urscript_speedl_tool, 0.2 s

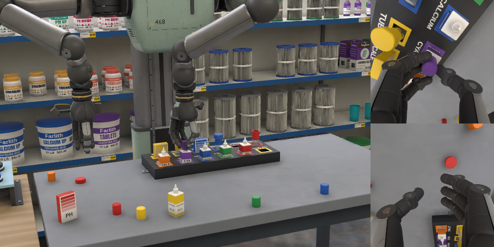R -321 471 1564, 0 100 -1, -33 1 94, 28, tips 0 -24 145, 23 22 147, 0 22 146, -23 22 146. L -13 509 1689, -1 100 -1, 72 0 -69, 16, tips 0 13 143, 23 -10 144, 0 -20 147, -23 -5 142. Base. Camera 608, -1 25 97, 100 3 0

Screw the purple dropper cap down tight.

speedl(in_tool([0.000, 0.000, 0.000, 0.00, 0.00, 0.00]), a=5) # right
rq_move(198) # right
set_thumb([0.000, 0.000, 0.000]) # right
set_index([0.000, 0.000, 0.000]) # right
set_middle([0.000, 0.000, 0.000]) # right
set_ring([0.000, 0.000, 0.000]) # right
speedl(in_tool([0.000, 0.001, 0.003, 0.01, 0.02, 2.23]), a=5) # left
rq_move(254) # left
set_thumb([0.000, 0.009, 0.006]) # left
set_index([0.000, -0.009, 0.005]) # left
set_middle([0.000, -0.005, 0.001]) # left
set_ring([0.000, 0.000, 0.000]) # left
set_base([0.000, 0.000, 0.00])
